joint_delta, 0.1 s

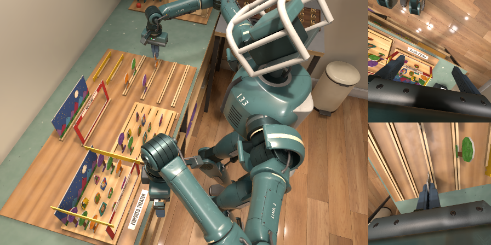R joints 112 75 -119 98 -85 82 -54, 429 -435 130, 0 0 -100, 97 -25 0, 2. L joints 123 71 -92 114 -67 112 -133, 350 327 328, 0 0 -100, 0 100 0, 110. Torso joints 376. Base. Camera 314 617 1046, -2 -58 -81, -100 -1 4

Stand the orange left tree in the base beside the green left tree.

R524452485548520495587498 L501499501498501502500500 T499 B500500500
